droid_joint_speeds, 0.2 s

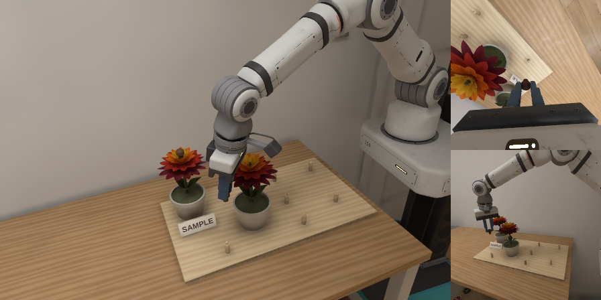R joints -19 44 69 -9 61 57, 717 189 992, 14 -9 -99, 57 82 0, 19. Torso joints 489. Camera 833 745 1449, -19 -83 -53, -96 27 -8

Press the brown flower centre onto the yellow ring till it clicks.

[0.03, -0.13, 0.11, 0.09, -0.09, -0.76, 1.00, 0.000]
